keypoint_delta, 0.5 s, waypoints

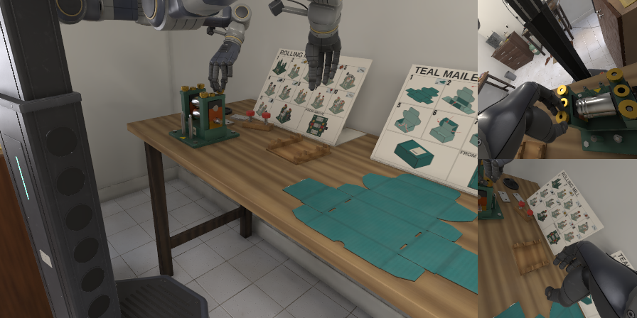R 184 164 832, 0 100 0, 27 0 96, 44, tips 15 17 124, 22 76 126, 4 76 126, -13 76 121, -27 78 109. L -60 232 1092, 0 100 -1, 48 1 88, 18, tips 16 -29 124, 25 -62 126, 6 -62 125, -10 -42 56, -22 -42 51. Base. Camera 411, 0 41 91, 100 0 0

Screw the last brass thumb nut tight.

R500501500499499500499499500t500500500i500501500m500500500l500500500 L501500499495500485501501517t500487497i499507498m500505498r500500500l500500500 B500500500
